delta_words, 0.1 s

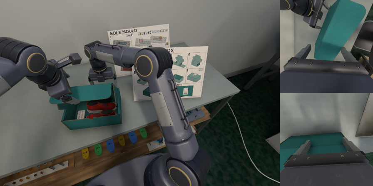R -195 530 476, 1 100 -9, 99 0 13, 110. L -263 359 317, -5 91 42, 46 39 -80, 104. Base. Head -21 50. Camera 630, 0 77 64, 100 0 0

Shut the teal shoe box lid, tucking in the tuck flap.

R right 0 L down 29 near 4 tipaway 0 close 1 B500500500
